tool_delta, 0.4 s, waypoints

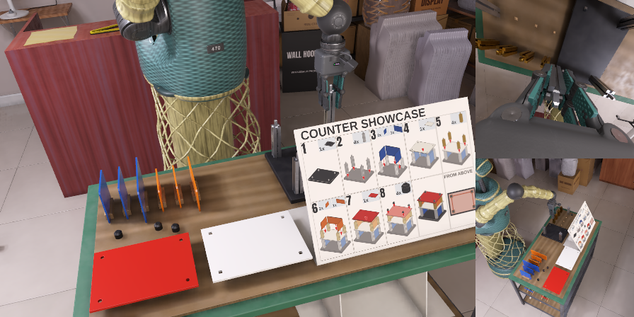R 223 521 1035, 1 100 0, -97 1 -24, 22. Camera 1491, -4 56 83, 100 8 0

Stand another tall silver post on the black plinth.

R480537560499500500490
